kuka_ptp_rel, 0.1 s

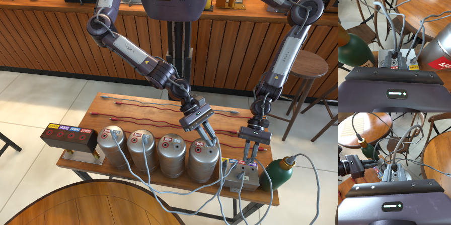R joints 66 2 -91 65 -18 -20 78, 612 222 284, 52 63 -58, 77 -64 0, 15. L joints 60 62 -117 79 20 -12 92, 589 382 148, 81 -11 -57, -13 -99 0, 15. Torso joints 913. Base. Camera 966 160 859, -61 -14 -78, -19 98 -3

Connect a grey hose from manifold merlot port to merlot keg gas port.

R: PTP_REL {A1 -0.69, A2 -0.24, A3 -0.40, A4 -0.61, A5 0.86, A6 0.20, A7 -0.54}
R: GRIP(0.0)
L: PTP_REL {A1 -1.13, A2 -1.00, A3 0.13, A4 -1.45, A5 0.79, A6 0.25, A7 0.25}
L: GRIP(0.0)
